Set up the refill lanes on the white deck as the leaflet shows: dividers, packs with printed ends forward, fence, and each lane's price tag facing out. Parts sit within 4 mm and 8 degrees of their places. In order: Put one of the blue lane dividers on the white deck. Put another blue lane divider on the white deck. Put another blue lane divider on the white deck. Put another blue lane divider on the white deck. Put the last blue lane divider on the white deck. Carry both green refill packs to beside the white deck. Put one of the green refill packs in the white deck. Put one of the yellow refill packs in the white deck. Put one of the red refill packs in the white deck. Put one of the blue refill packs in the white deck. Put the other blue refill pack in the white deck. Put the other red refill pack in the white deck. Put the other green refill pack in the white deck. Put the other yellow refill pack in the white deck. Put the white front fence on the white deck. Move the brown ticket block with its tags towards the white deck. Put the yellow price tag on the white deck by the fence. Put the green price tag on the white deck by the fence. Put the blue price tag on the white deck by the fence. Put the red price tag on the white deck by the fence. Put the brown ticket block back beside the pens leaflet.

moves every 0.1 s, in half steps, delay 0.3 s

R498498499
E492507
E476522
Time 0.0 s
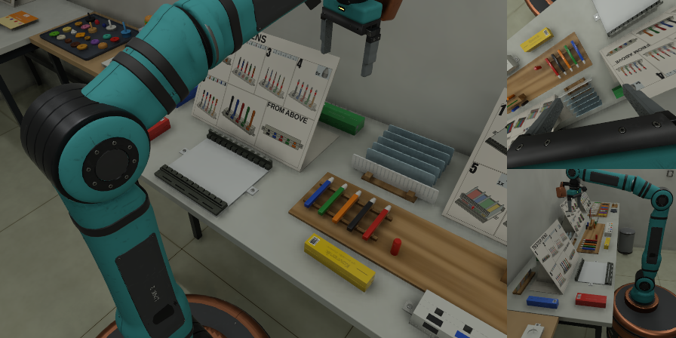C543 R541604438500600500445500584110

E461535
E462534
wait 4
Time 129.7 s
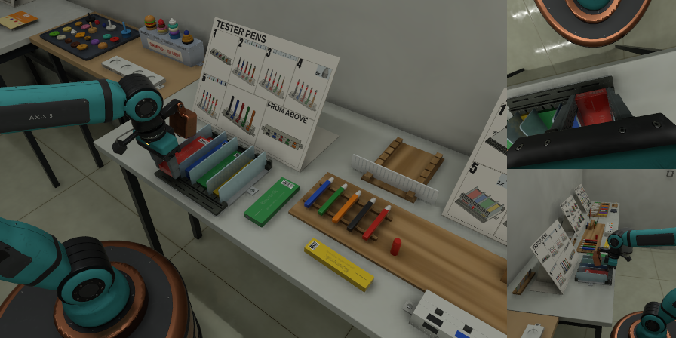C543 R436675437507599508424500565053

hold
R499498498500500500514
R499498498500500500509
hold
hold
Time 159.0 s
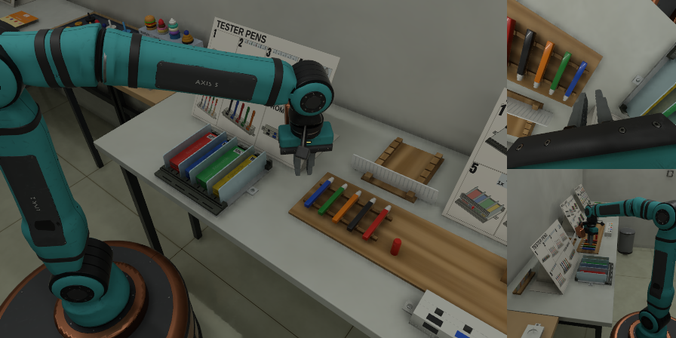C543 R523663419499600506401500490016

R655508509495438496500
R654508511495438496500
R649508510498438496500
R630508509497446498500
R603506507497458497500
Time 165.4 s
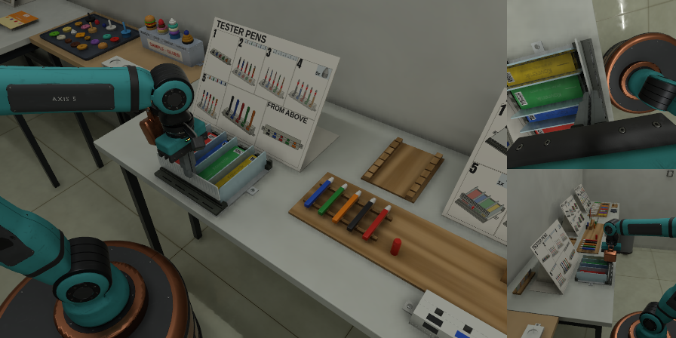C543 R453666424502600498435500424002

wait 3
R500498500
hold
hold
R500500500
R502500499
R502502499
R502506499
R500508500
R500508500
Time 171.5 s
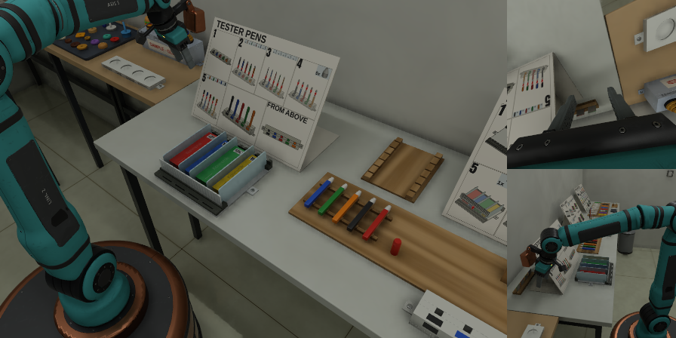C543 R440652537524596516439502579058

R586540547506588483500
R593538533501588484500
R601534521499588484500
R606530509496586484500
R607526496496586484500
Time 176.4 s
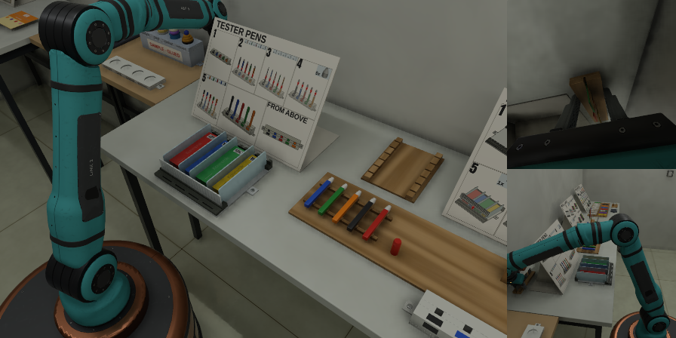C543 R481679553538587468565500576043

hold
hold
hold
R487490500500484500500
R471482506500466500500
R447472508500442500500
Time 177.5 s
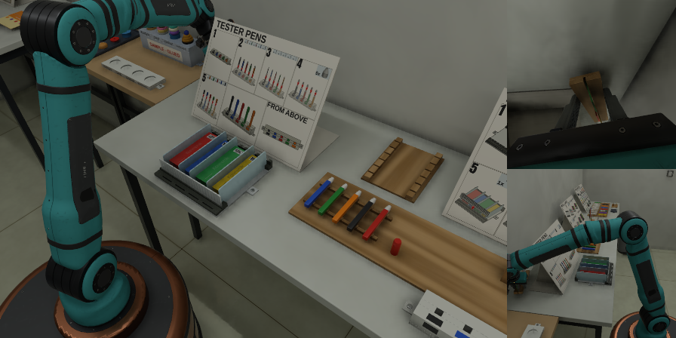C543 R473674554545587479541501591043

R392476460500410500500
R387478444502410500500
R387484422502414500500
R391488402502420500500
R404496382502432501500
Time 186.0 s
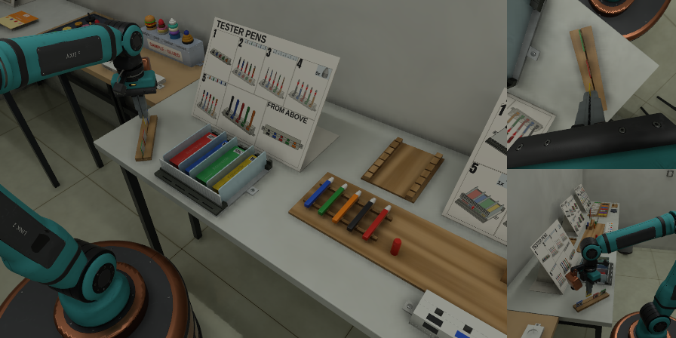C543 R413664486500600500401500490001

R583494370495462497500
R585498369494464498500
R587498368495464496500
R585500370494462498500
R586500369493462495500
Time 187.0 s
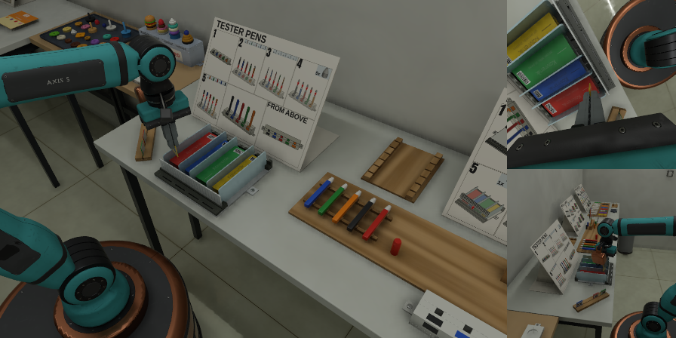C543 R443659441503600497416501446001

R575532386495466496500
R562556405494474497500
R544572436
R525572462
R511554482
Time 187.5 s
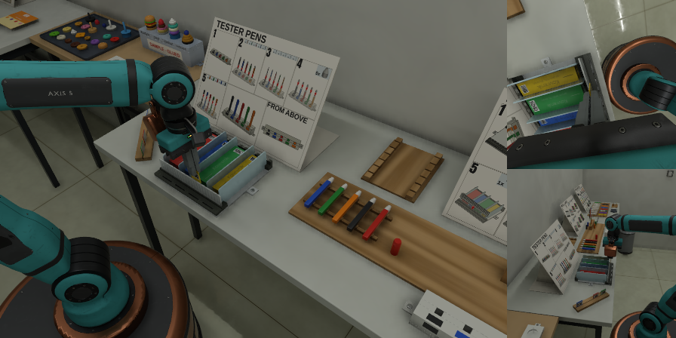C543 R458661418505600496432501427001

hold
hold
hold
hold
hold
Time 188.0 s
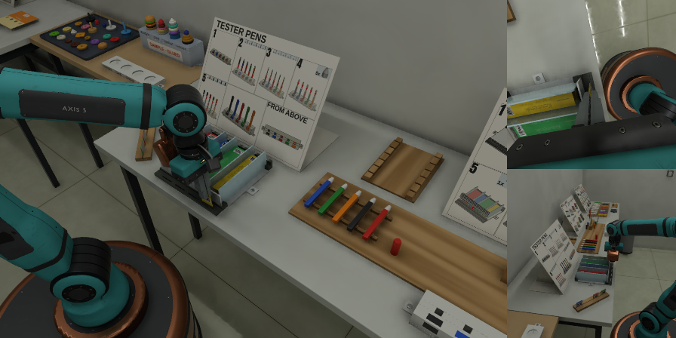C543 R463672411506600494435500424001

R499500498
R500506497
R500508497
R499508496
hold
R496502495
R495500497
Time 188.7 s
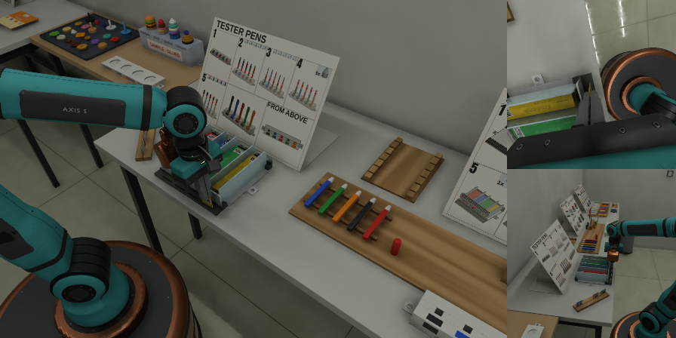C543 R463673411506600494435500424001

R494500500
R496502501503500503500
R498504501506500508500
R502506499512500514500
R503508497512500514500
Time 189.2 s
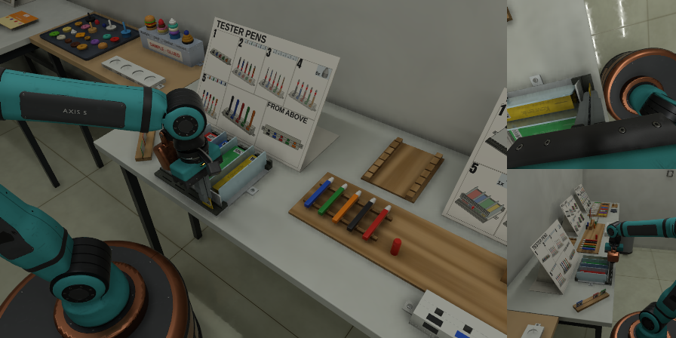C543 R463673411507600494435500424001

R502508496
R500506497
hold
hold
R497502500500500500514
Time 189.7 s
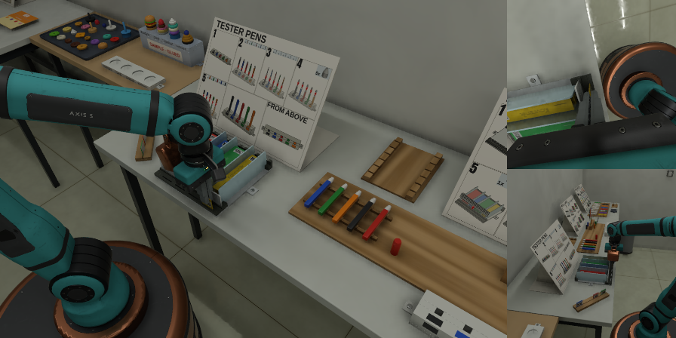C543 R463675411500600500435500424001

R497502500500500500507
hold
R499498498
hold
R499480498
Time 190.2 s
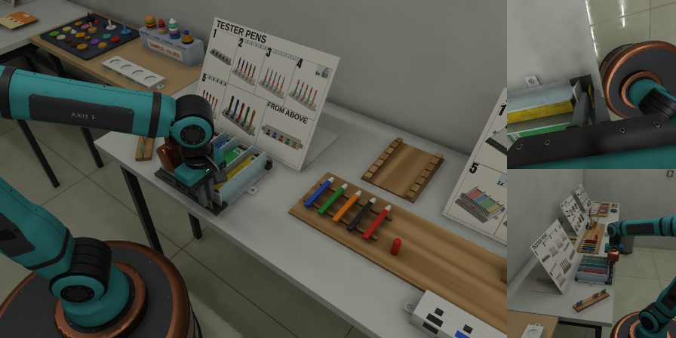C543 R463675411500600500435500424006

R496456501
R486434512500504500500
R472426526500510500500
R448438550500520500500
R427460574500532500500
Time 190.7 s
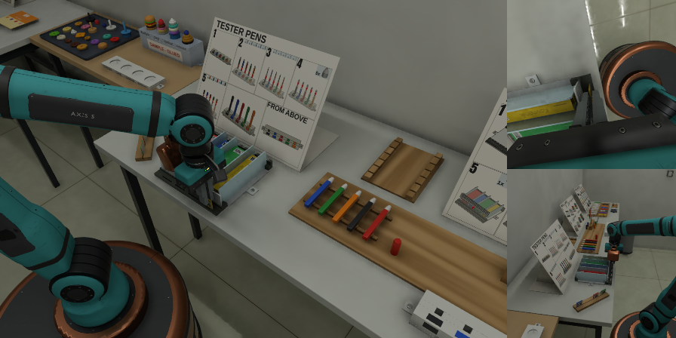C543 R463674411499600500435500424006

R407480594500540500500
R398492604500546500510
R394498606503546500500
R396500604503546500500
R397502601503544500500
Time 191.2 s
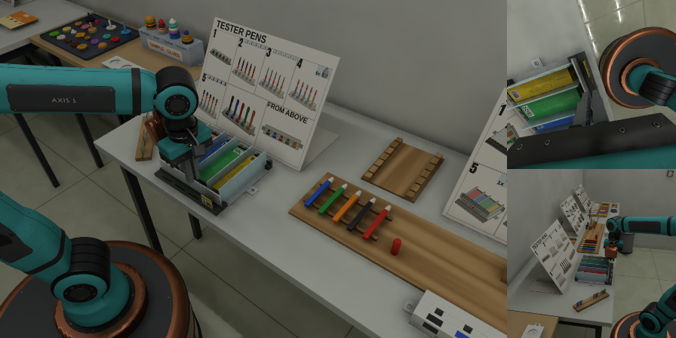C543 R454664420500600500426500433006

R400502601502544501500
R400500601502542501500
R402500600502542501500
R401502601502542501500
R406506595502542501500
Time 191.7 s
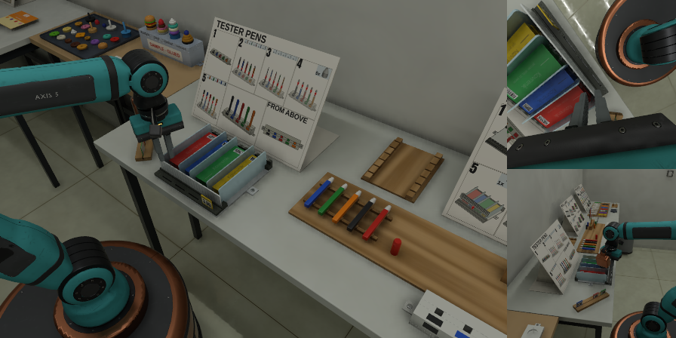C543 R435663440501600499409500458016

R415512586503540503500
R436526566503530503500
R456536543
R475534523
hold
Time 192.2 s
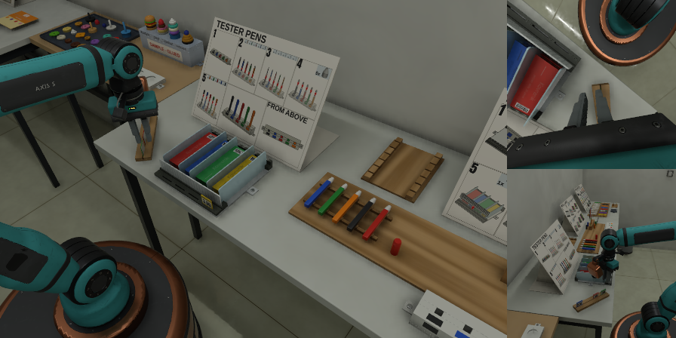C543 R417664458501600499401501484016

hold
hold
R498500500500500500500
hold
hold
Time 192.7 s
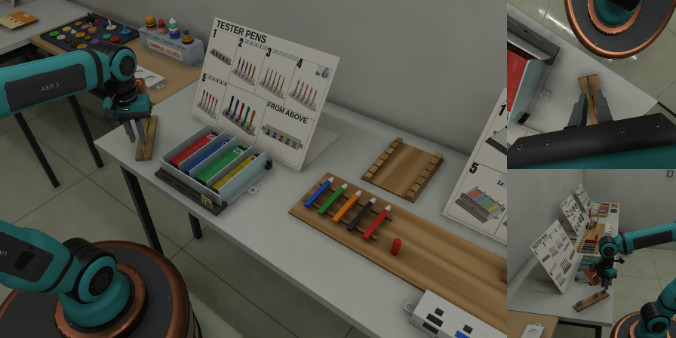C543 R412669463500600500400500491016

R502510496
R505522494
R507532495
R504536496
R500526498
R498516498500500500484
hold
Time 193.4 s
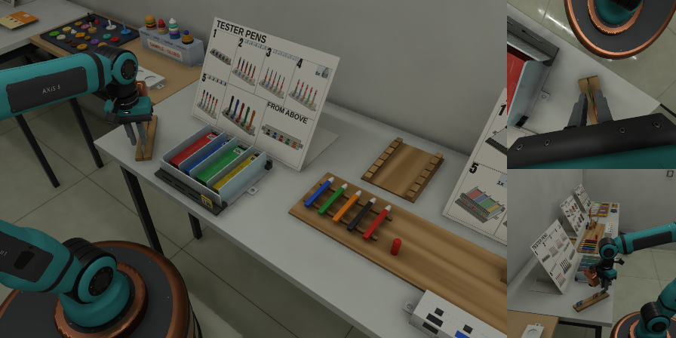C543 R413672463500600500400500491016

hold
R500500500
R500496500
R500478498
R501460494500498500500
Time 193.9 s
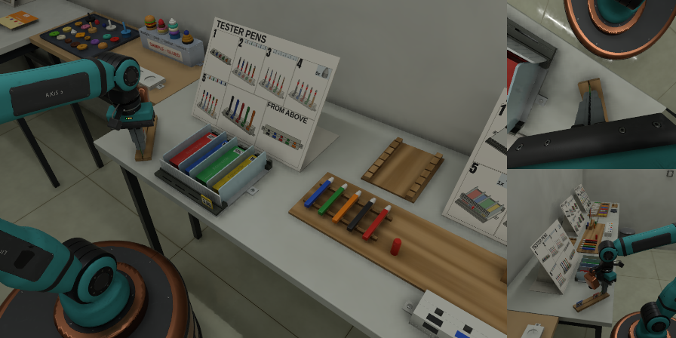C543 R413675463500600500400500491001

R506456476500492500500
R512464451498484500500
R524480416496472500500
R533490387496462498500
R544496373494456497500
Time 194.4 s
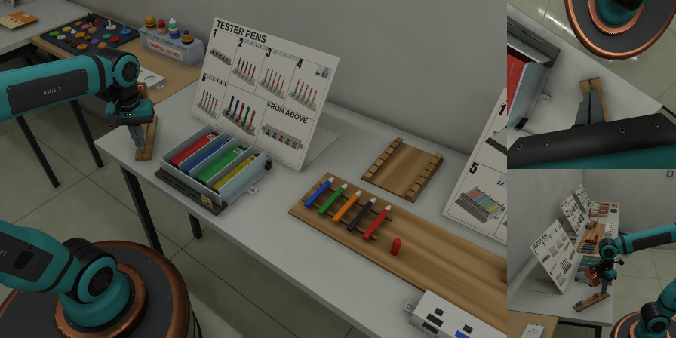C543 R413671462500600500400500490001

R551498370495452497500
R563498380493452496500
R576500393493450496500
R592498406493450497500
R613498419493448497500
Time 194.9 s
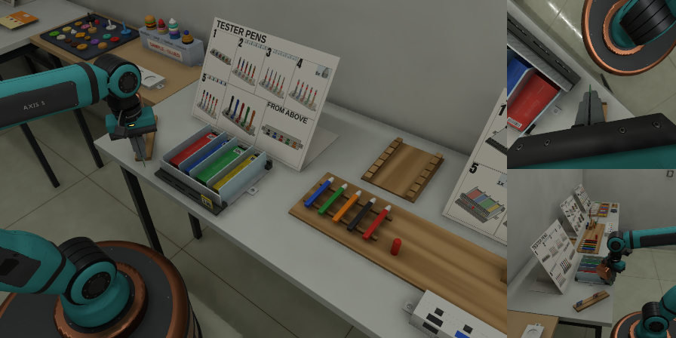C543 R420669443501600499405500468001

R626498432493448496500
R631500443492448494500
R616504453494454495500
R587514467494466495500
R555522479
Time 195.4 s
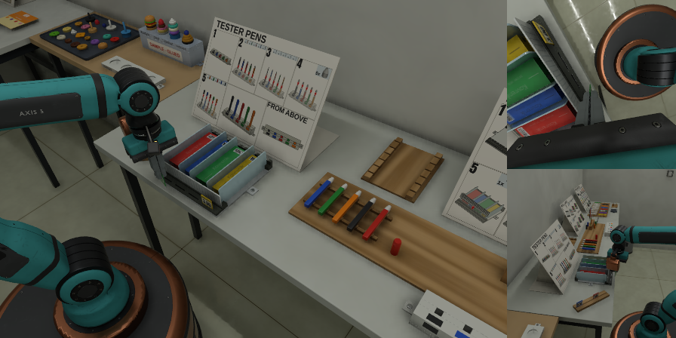C543 R437669426503600497421500439001

hold
hold
hold
hold
R500500500
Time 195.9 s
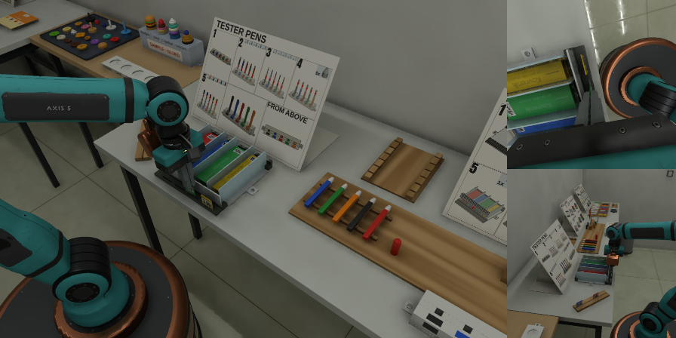C543 R453671419506600495435500424001

R503500497
R506500495503500500500
R506502495
R505506496
R500506497501500502500
R497506497
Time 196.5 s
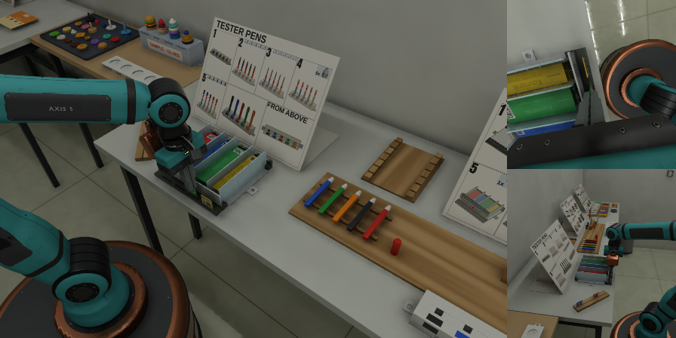C543 R454672419507600494435500424001

R496504495
R495504497
hold
R494506500
R496508501503500503500
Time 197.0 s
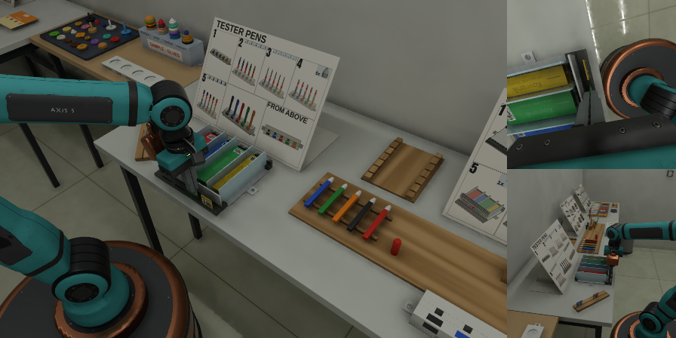C543 R454673419506600496435501424001

R499510498506500510500
R502514499510500515500
R503510497
R502508499506500508500
hold
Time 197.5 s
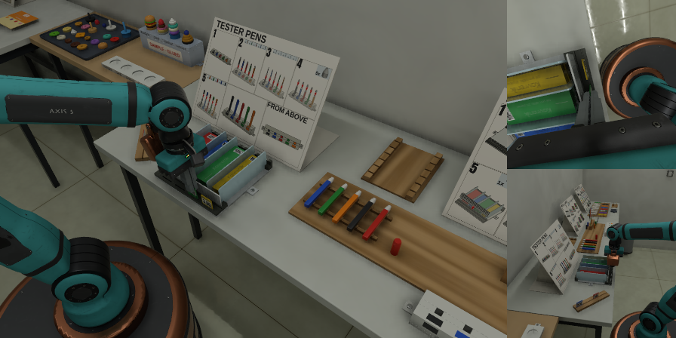C543 R454673419505600497435501424001

hold
hold
R499502498500500500515
R499502498500500500507
hold
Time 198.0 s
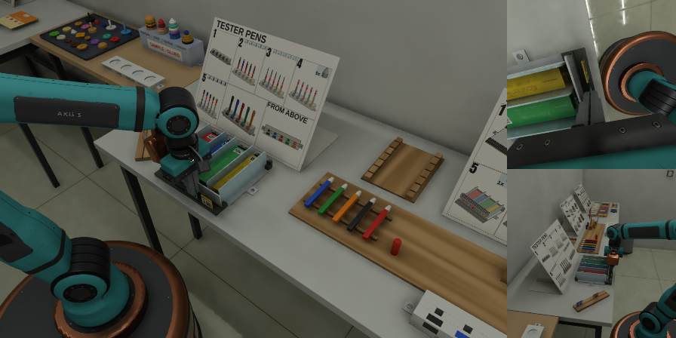C543 R454675418500600501435501424001

hold
R499494498
R497472500
R495446504
R484430524500506500500
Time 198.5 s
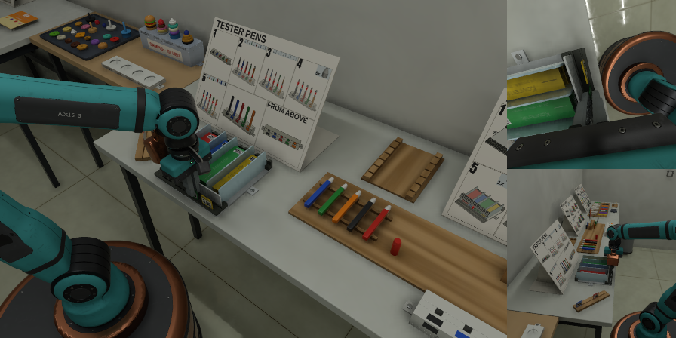C543 R454675418499600501435500424006

R472428547500512500500
R454448579500522500500
R443472601500528500500
R435492618500532500500
R430500625501534501500
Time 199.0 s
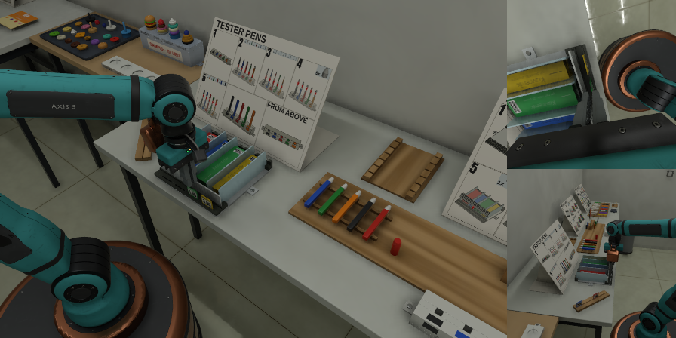C543 R453667421499600501434500425006

R427504631501534501510
R425504633502536501500
R424506636502536501500
R422506638502538501500
R420506641502538501500
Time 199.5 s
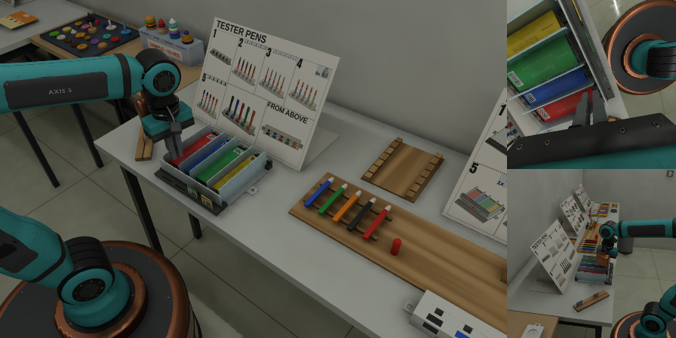C543 R442664442500600500420500440015

R419506642502538501500
R418506645502538501500
R418508643502540501500
R421506643502538501500
R422506639502538501500
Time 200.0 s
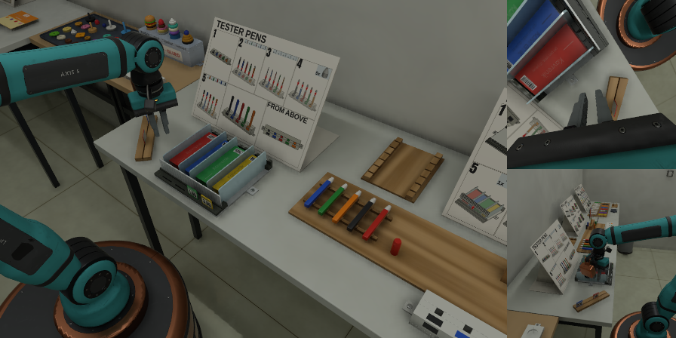C543 R428665467500600499408500460016

R431510621502532501500
R446518591502526500500
R464522559
hold
R491508513502504502500
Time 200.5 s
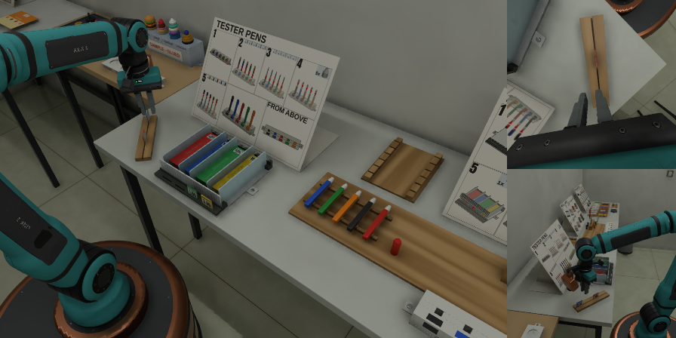C543 R413666493501600499401501484016

hold
hold
hold
R500512498
R502524500
